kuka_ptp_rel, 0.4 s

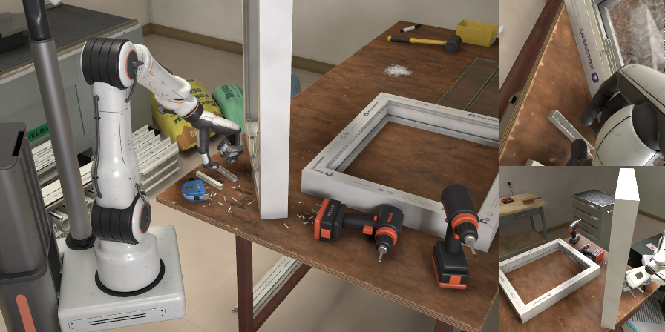R joints -66 3 125 -64 55 50, 351 360 22, 9 -35 -93, 88 46 -9, 12, tips 24 43 154, 25 91 156, 9 61 104, -14 57 93, -31 55 84. Torso joints 467. Camera 153 -1142 975, 15 83 -53, 98 -19 -1

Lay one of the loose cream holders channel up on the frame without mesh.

PTP_REL {A1 0.30, A2 0.97, A3 0.10, A4 -0.01, A5 -0.91, A6 0.79}
GRIP(13.1)
